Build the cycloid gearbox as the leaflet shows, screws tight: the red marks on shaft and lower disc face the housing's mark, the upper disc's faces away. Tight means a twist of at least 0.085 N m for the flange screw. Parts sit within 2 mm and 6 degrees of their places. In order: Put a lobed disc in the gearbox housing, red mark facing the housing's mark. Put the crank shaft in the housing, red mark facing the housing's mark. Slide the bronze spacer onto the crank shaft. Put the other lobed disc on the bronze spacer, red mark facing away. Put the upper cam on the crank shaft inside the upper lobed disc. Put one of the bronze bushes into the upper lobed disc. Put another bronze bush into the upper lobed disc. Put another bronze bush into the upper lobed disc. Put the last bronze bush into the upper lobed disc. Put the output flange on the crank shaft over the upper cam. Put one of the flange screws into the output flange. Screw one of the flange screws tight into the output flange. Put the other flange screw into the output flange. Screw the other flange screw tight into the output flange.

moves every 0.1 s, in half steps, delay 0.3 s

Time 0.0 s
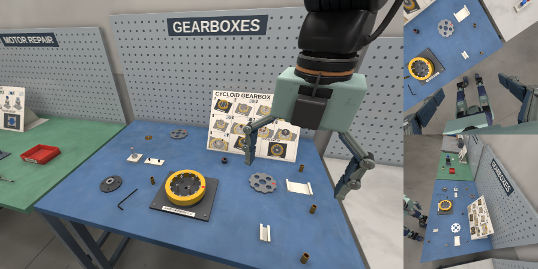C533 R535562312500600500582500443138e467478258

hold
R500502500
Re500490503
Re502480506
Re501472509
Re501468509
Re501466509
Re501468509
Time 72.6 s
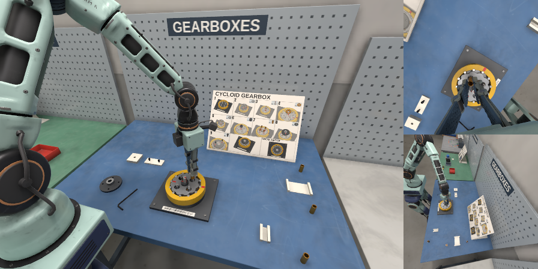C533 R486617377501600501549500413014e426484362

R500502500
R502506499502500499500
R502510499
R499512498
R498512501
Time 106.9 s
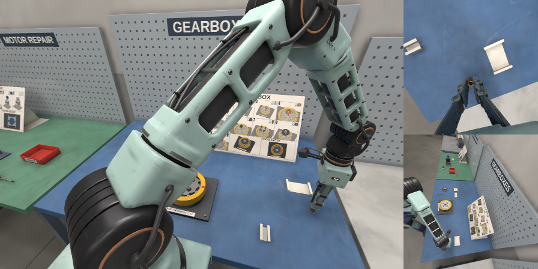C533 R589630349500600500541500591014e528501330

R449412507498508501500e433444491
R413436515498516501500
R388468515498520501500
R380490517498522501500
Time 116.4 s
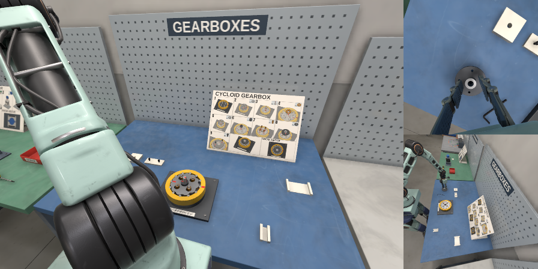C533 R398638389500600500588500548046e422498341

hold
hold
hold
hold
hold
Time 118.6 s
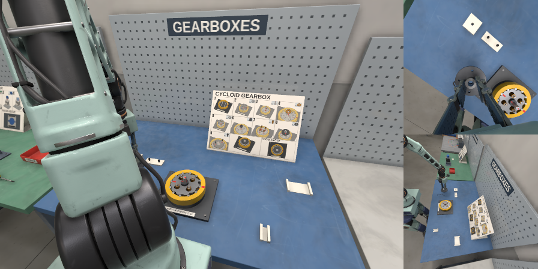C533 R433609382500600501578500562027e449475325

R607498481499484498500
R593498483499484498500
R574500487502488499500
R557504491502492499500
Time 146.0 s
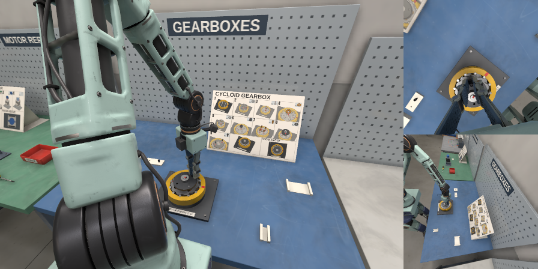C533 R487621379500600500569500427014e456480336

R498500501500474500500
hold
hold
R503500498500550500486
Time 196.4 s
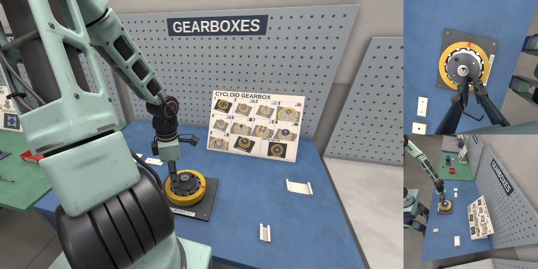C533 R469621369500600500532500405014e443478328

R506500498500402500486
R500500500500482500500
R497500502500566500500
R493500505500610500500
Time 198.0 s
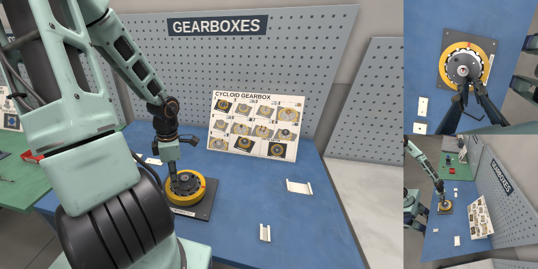C533 R469621369499600500520500402014e443478328

R505500497500392500500
R503500498500432500500
R503500500500476500500
hold
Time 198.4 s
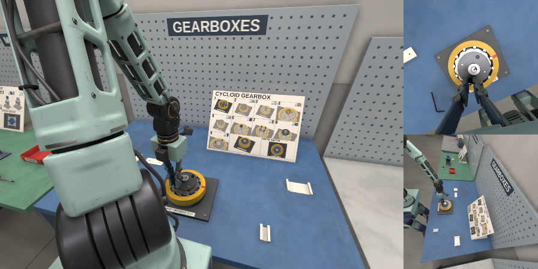C533 R470621368500600501593500462014e452475327

hold
R498500501500550500486
R495500503500598500500
R492500503500616500500
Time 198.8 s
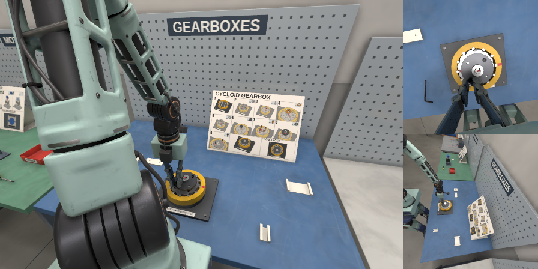C533 R471621368500600501598500481014e455475327

R493500505500616500500
R496500505500616500500e451516503
R497500507500616500500
R497500507500616500500
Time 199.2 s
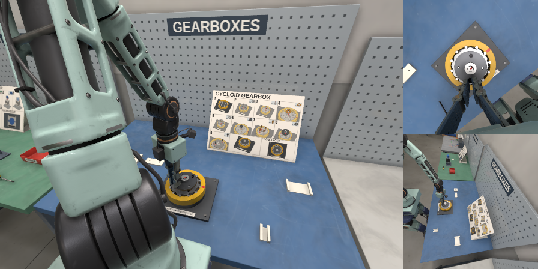C533 R470621368500600500564500423009e450476327

R499500506500598500510
R500500500500518500505
R499500496502432499500
R503500493502392499500
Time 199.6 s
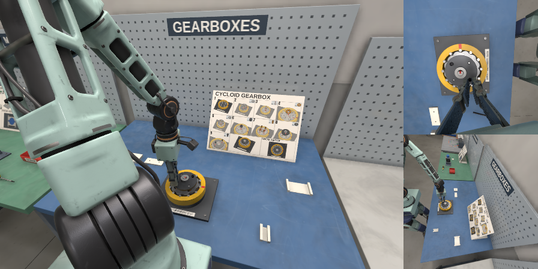C533 R469621370499600500494500400009e440480328

R503498493500384500500e538484495
R503500493500384500500
R504500495500382500500
R507500495500382500500
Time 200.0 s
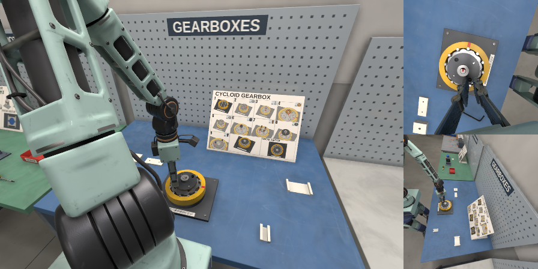C533 R469621369500600501520501402014e443478328

R506500498500400500486
R502500499500482500500
R497500502500568500500
R492500503498608501500e455512502
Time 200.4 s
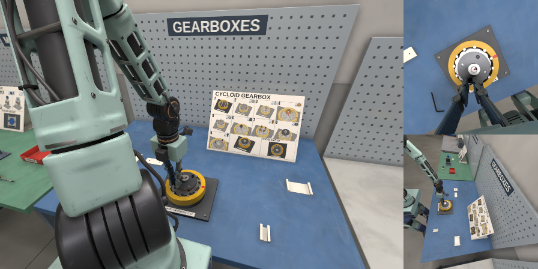C533 R470621368500600501588501453014e452475327

R493500505500618500500e450514501
R495500506500616500500
R497500507500616500500
R497500507500616500500
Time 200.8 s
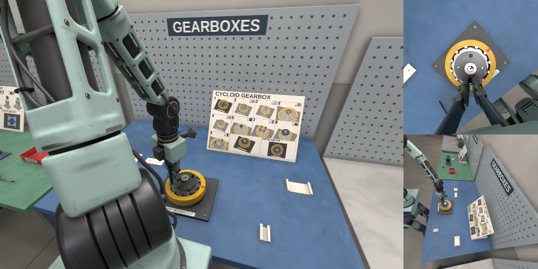C533 R470621368499600500565500424009e449476327

R499498506500600500510
R500498500500520500505
R499500496502432499500
R503500493502390499500e537484496
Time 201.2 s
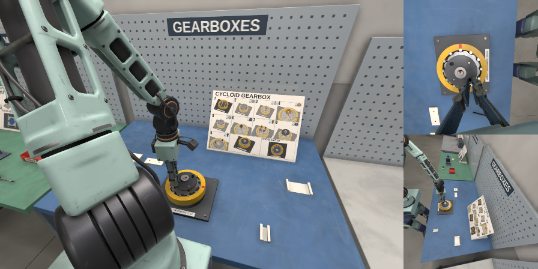C533 R469621370499600500485500401009e440480328

R503500493500384500500
R503500493500382500500
R505500494500384500500
R507500495500386500500
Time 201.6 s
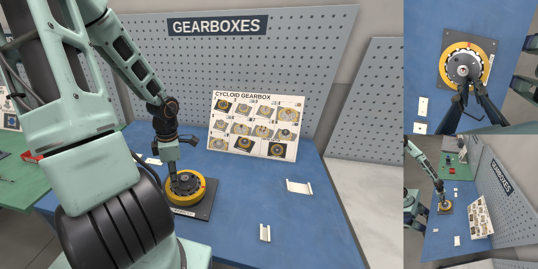C533 R469621369500600501531501405014e443478328

R506500498500400500486
R500500500500480500500
R497500502500568500500
R492500503500610500500e454512501
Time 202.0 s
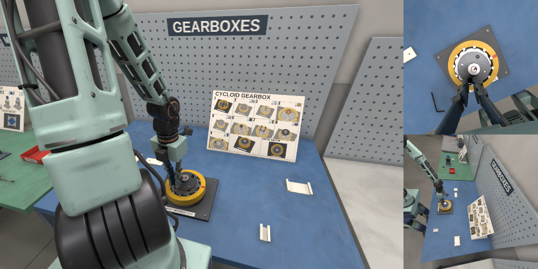C533 R470621368500600501588501453014e452475327

R493500505500616500500
R495500506500618500500
R496500505500616500500
R497500507500616500500
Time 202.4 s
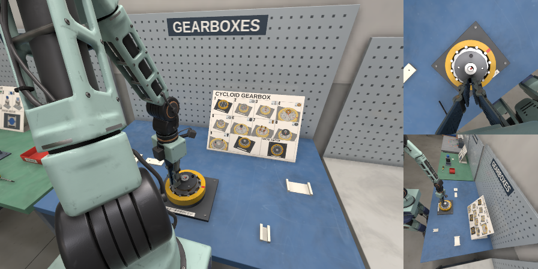C533 R470621368500600501565501424008e449476327

R499500506500602500510
R498500501500520500506
R499500496500432500500e524490495
R503500493500392500500
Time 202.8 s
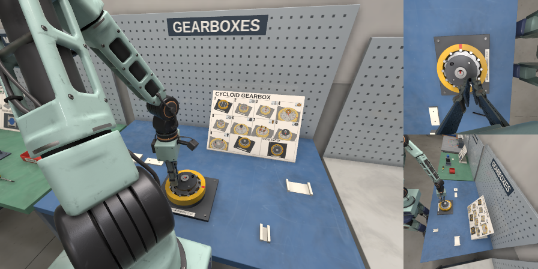C533 R469621370500600500495500400008e440480328

R504500492500384500500
R503498493500384500500
R505498494500382500500
R507500495500384500500e537490501
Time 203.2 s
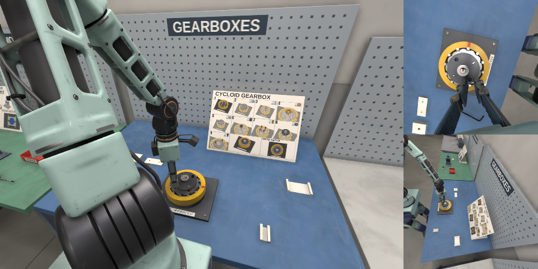C533 R469621369500600500531500405018e442479328

R506500498500394500500e533492501
R502500499500432500500
R502500499
hold
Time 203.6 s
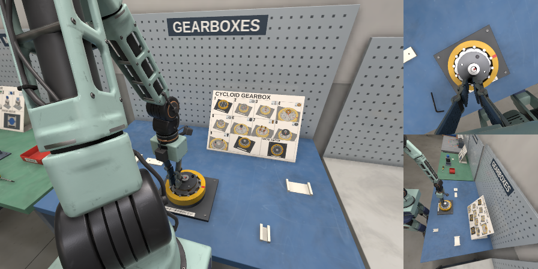C533 R471621368500600500593500462014e452475327

hold
R498500501498548501486
R495500503498598501500
R492500506500616500500e455512502
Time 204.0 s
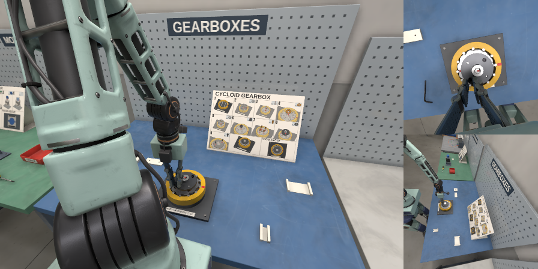C533 R471621368500600501598500481014e455475327

R495500506502616499500e451514500
R495500506502616499500
R497500507500616500500
R500500507500616500500
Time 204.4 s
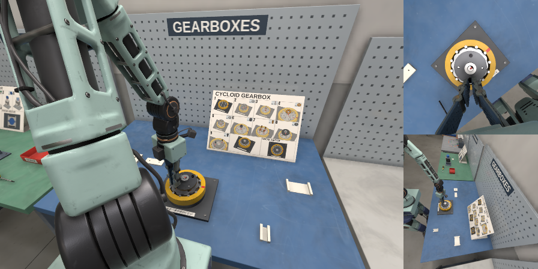C533 R470621368500600500565500424008e449476328

R500500507500600500510
R500500500502520499506
R499500496502432499500e521488495
R501500492500390500500
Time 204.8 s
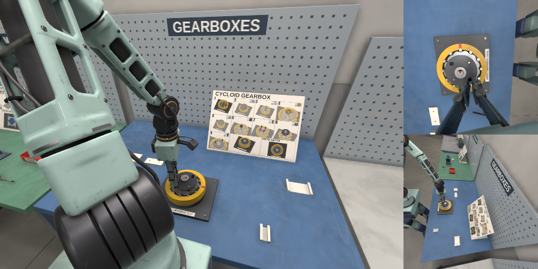C533 R469621370499600500484500401008e440480328

R503500493500382500500
R504500495500382500500
R505500494500382500500
R505500494500384500500
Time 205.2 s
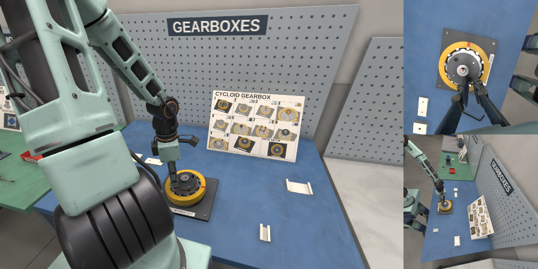C533 R469621369499600500531500405014e442478328

R505500497500402500486
R500500500500482500500e499500498
R497500502500566500500
R493500505500610500500
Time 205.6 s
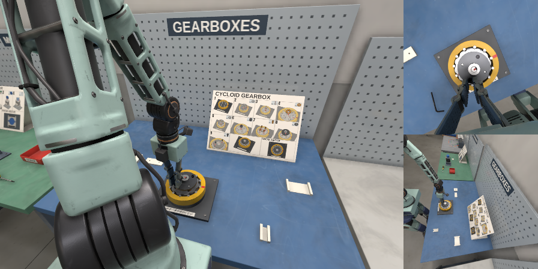C533 R471621368500600500592500461014e452475327

R495498506500618500500
R496498508500618500500
R497498507500616500500e451518503
R500498507502614499500
